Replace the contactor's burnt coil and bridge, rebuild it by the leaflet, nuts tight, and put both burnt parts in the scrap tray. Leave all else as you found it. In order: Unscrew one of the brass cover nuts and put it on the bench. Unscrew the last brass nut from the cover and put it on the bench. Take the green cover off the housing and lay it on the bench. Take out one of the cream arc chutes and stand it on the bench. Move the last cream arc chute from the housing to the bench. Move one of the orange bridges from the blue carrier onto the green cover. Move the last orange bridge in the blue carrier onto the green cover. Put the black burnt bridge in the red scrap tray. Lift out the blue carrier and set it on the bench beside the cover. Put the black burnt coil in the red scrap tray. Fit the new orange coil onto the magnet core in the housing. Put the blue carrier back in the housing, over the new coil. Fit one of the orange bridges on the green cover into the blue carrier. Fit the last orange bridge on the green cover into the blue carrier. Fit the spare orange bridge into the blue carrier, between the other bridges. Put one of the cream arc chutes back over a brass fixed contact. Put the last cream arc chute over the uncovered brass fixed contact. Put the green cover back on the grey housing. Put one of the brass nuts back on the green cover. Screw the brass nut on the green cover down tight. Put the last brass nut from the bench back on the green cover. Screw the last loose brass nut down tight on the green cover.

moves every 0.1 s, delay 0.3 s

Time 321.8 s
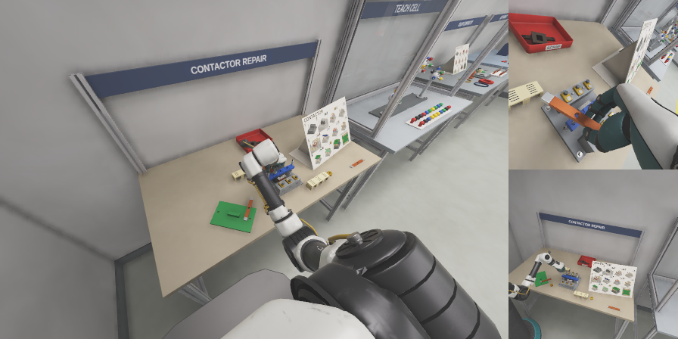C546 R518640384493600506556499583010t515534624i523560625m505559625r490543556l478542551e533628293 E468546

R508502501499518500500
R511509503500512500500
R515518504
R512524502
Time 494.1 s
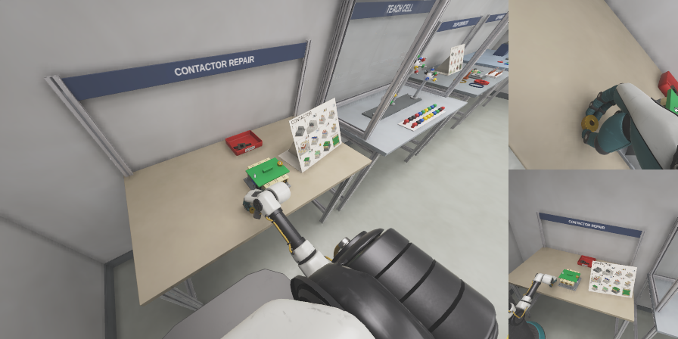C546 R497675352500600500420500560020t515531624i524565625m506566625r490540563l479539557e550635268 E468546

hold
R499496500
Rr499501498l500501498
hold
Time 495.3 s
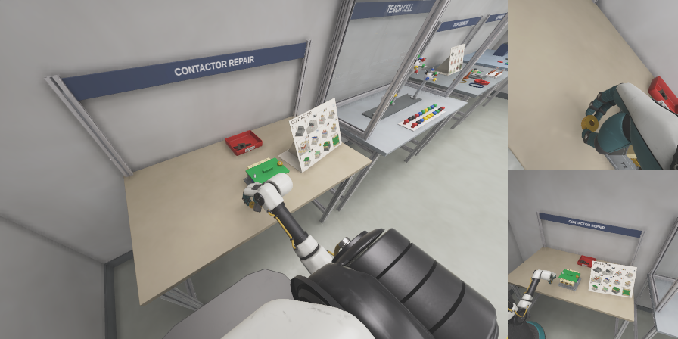C546 R497661352500600500420500560020t515530624i524565625m506565625r490542556l478542551e552634271 E468546

R501475512500493500500
R501484515500487500500
R501490517500483500500
R501494520500482500500
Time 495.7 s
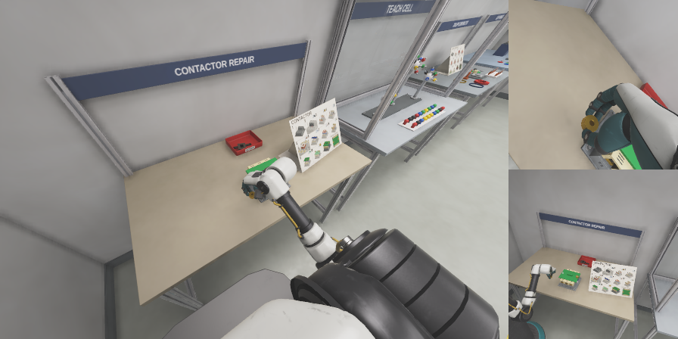C546 R497644354500600501419499558020t515530624i524565625m506565625r490542556l478542551e556630280 E469546

R501496522500481500500
R501498523500481500500
R501498524500481500500
R502498524500482500500
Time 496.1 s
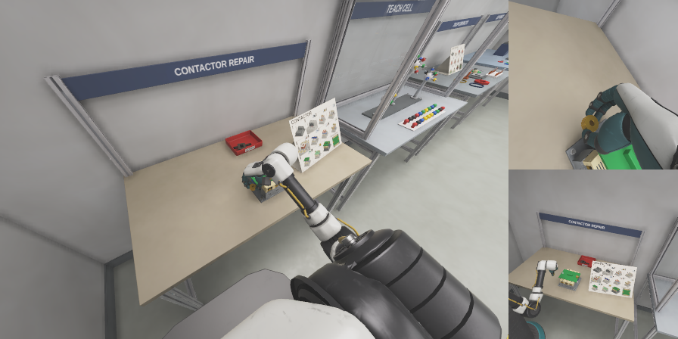C546 R498640361500600500409500540020t515530624i524565625m506565625r490542556l478542551e560624292 E468546

R502497524500481500500
R502498523500481500500
R501498523501481500500
R501498521501482500500
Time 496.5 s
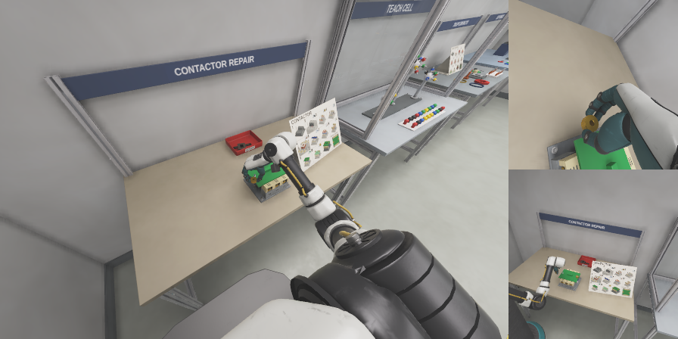C546 R499640370500600500401500515020t515530624i524565625m506565625r490542556l478542551e557618303 E468546

R501499517500483500500
R501504511500489500500
R501508507501495500500
R500506502
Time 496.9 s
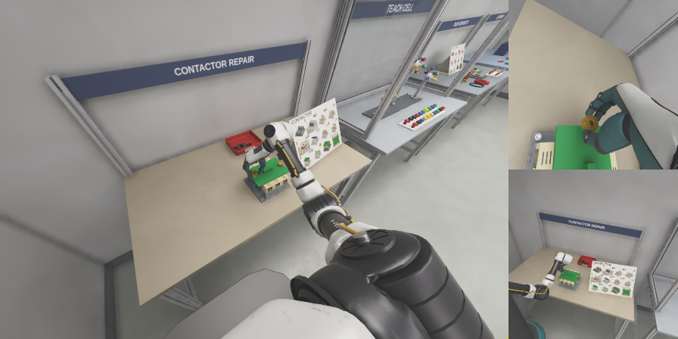C546 R500640380500600500401500489020t515530624i524565625m506565625r490542556l478542551e547613313 E468546

hold
hold
hold
hold
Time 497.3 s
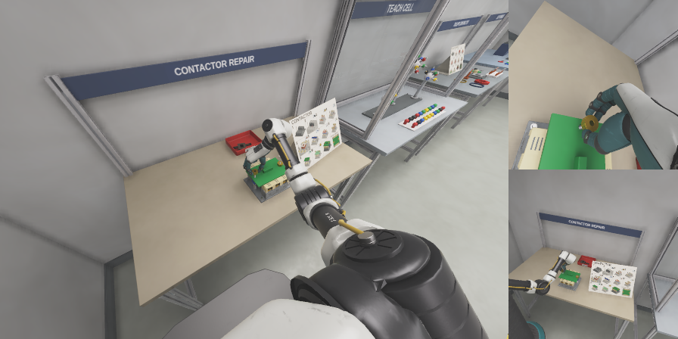C546 R500643383500600500402500479020t515530624i524565625m506565625r490542556l478542551e542610316 E468546

hold
R500498498
hold
Rt500516495i498491497m500492497
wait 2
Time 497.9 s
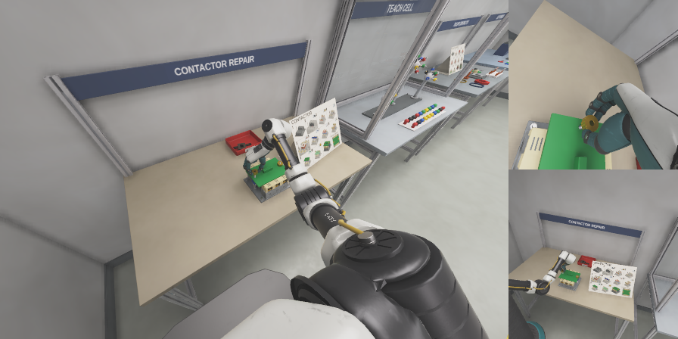C546 R500643383500600501402500479020t515530624i524565625m506565625r490542556l478542551e542610316 E468546

R500500498
R500502499
R500503499
R500503499
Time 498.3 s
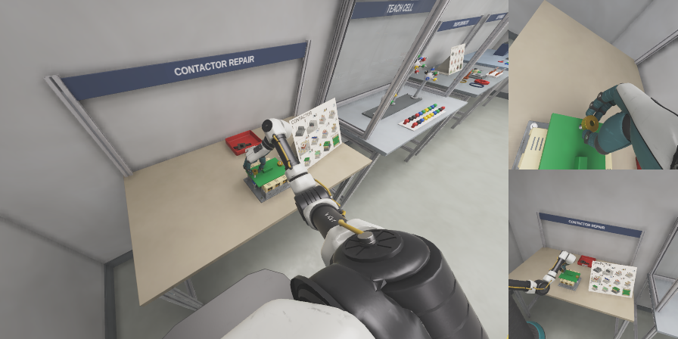C546 R500643383500600501402500479020t515530624i523565625m506565625r490542556l478542551e542610316 E468546

R499503498
R499504498
R499506498
R500507498
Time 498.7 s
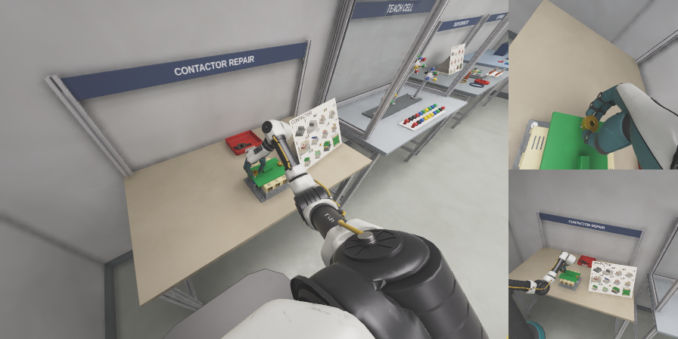C546 R500645384500600500402500479020t515530624i523565625m506565625r490542556l478542551e542610316 E468546

R500505498
hold
hold
hold
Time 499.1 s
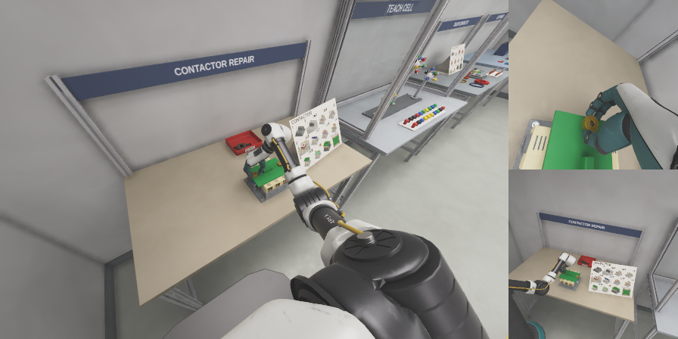C546 R500648383500600500402500479020t514530624i523565625m506565625r490542556l478542551e542611316 E468546

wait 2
R500497499500505500500
R500498499500514500500
R500498499500531500500
R500498498500547499500t502515496i499492498
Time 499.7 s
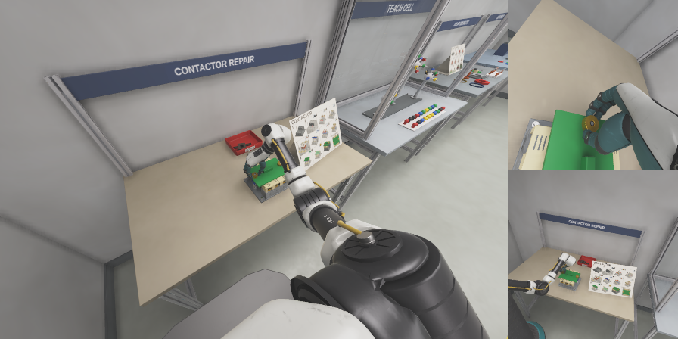C546 R500649383500600500402500479020t514530624i523565625m506565625r490542556l478542551e542611315 E468546

R500498498500556500500
R499498498500559500500
R499498498500558500500
R499499499500557500500
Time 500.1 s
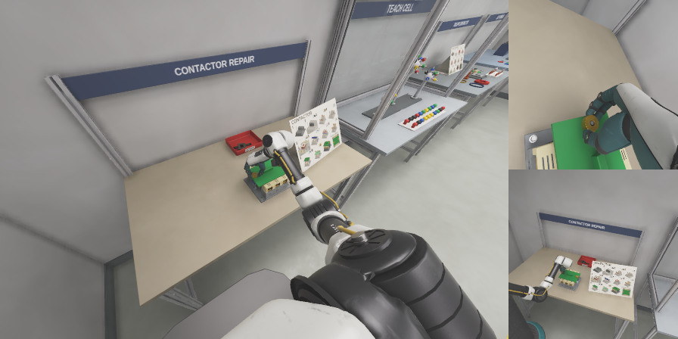C546 R500649383501600500404501526020t514531624i523565625m506566625r490542556l478542551e548616309 E468546

R500499499501556500500
R500498499501556499500
R500499499500557499500
R500499499499558499500
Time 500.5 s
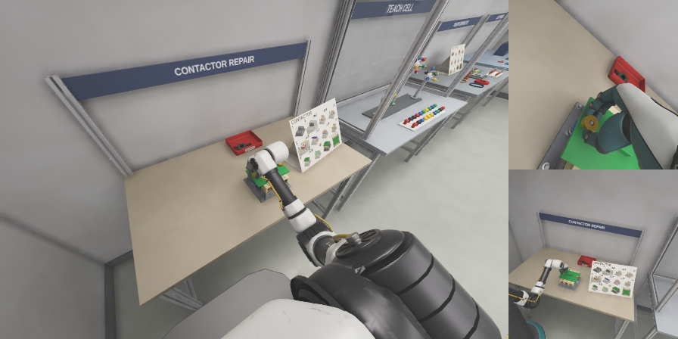C546 R500649384499600499451500587020t515530624i523565625m506565625r490542556l478542551e544626295 E468546

R500498499499558499500
R500498499500559498500m500493498
R500499499500558498500
R500498499500556499500
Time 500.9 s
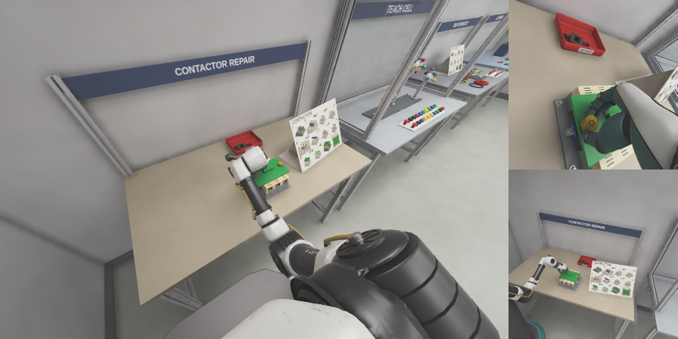C546 R500649384498600500528501596020t515530624i523565625m506565625r490542556l478542551e523629290 E468546

R500498498500540499500
R501498498500519499500
hold
hold
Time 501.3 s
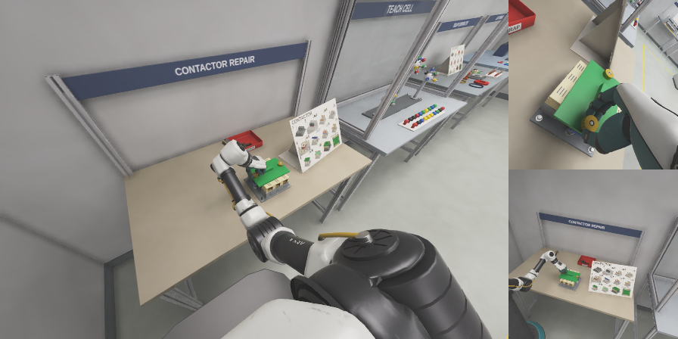C546 R500649384499600500587500549020t515530624i523565625m506565625r490542556l478542551e508621297 E468546

R501499498500498500500t500513496i499493498m500494498
R500500498500493501500t500506498i500497499m500498499
R500500498500475501500t500499500i500501500m500501500
R501500498500454501500t499497500i500503500m500503500
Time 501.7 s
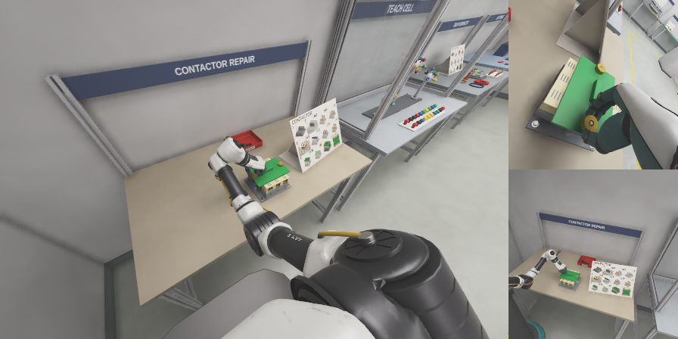C546 R500649383500600500591500541020t516530624i523565625m506565625r490542556l478542551e505618300 E468546

R501500498500442500500t499496500i500504500m500504500
R501498498501438500500
R499497499501439500500m500501500
R499497499501439501500t500499500i500499500r500499502l500499501
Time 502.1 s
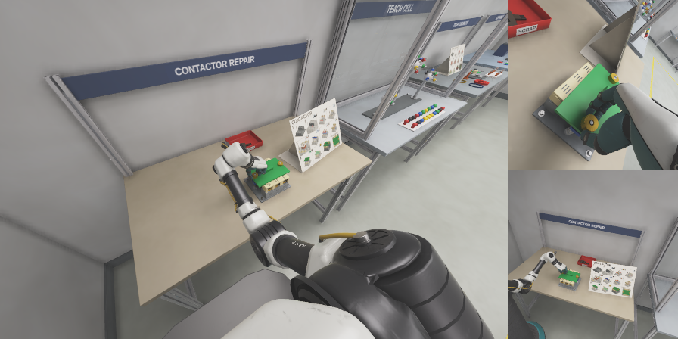C546 R500649383500600499567501574025t516527624i524567625m506567625r490542556l478542551e510623295 E468546

R499497500501439501500r500497503
R500496499501441501500r500497503l501497503
R499496499501441501500r500500502
R499496499501441502500r500500502l500500502
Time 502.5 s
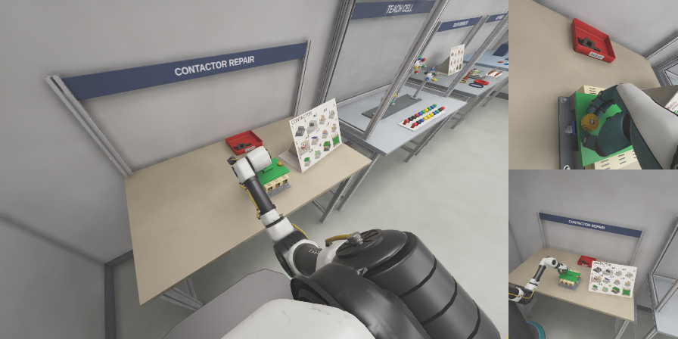C546 R500650384501600499491501600029t515525624i524569625m506569625r490542557l478541551e527630290 E468546

R499496499501441502500l500500501
R499496499500442502500r500500502
R498496499500442502500l500500501
R498496500500442502500i499499500r500501501
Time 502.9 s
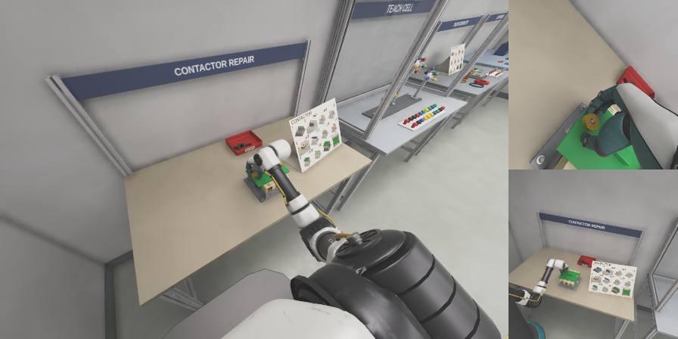C546 R500650384501600499422501563029t515525624i524569625m506569625r490540560l478539554e546625298 E468546

R498496499501456502500
R498496498501477501500l500501501
Rr500500501l501500502
R500497498500499500500i501500500r500500502
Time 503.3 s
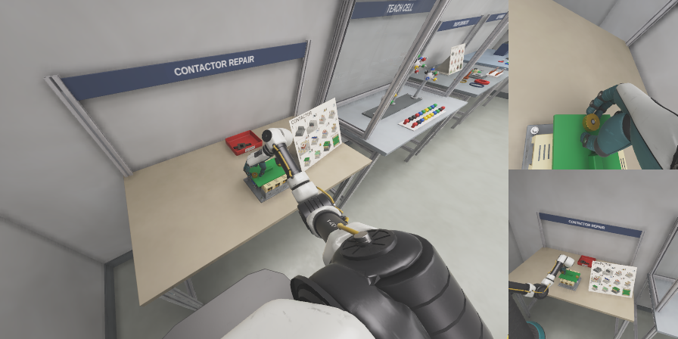C546 R500649384501600500400500490029t515525624i523569625m506569625r490540562l478539555e545614312 E468546

Rl500500502
Rr500500502l500500502
Ri500501500r500500502
Rt500501500i500499500m500499500r500500502l500500502
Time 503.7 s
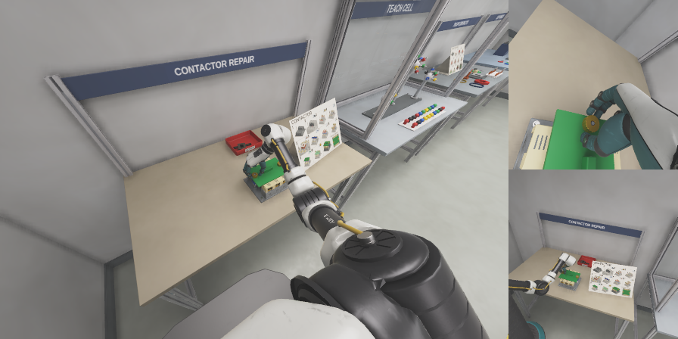C546 R500649384500600500402500478029t515525624i524568625m506569625r490541563l479539557e541611316 E468546

R500498499500501500500t500505500i500495500m500495500
R500498499500502500500
R500498498500507500500t499500500i499500500m500499500
R500498498500513500500t500503499i499499499m500498499l501500499
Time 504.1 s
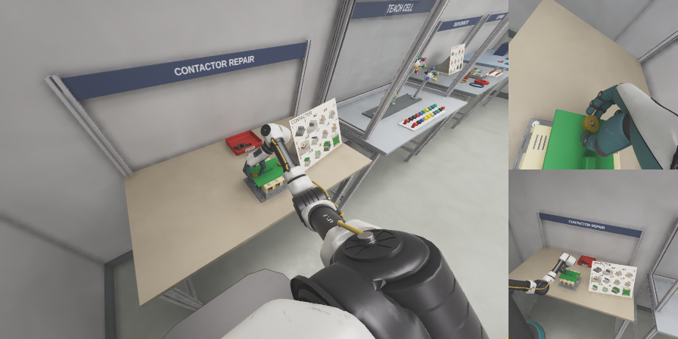C546 R500649384500600500402500478028t515525624i524568625m506568625r490541565l478539559e541611316 E468546

R501499498500526500500t501509498i499497499m500496498r500500497l501500497
R501499499500542500500t501512497i500495499m500494498
R500499498500553500500t501510497r500500497l501500497
R499499497501557500500t501510497i499493498m500493497r500500497l501500498
